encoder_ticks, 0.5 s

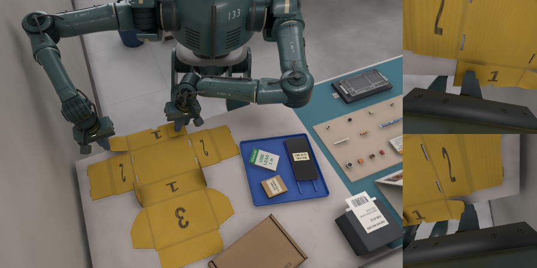R joints 106 71 -115 107 -83 78 13, 414 -353 43, -2 8 -100, 34 -94 -8, 0. L joints 89 2 -101 106 76 -67 128, 326 -122 19, 10 -26 -96, 33 -90 28, 0. Torso joints 306. Base. Camera 864 -17 865, -52 -2 -86, -2 100 -1
3256,2861,738,3262,1100,2934,2199,0,3061,2074,902,3259,2910,1282,3500,0,306,0,0,2048

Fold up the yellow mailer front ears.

3229,2840,750,3309,1204,2879,2233,0,3050,2070,891,3250,2898,1292,3500,0,307,0,0,2048
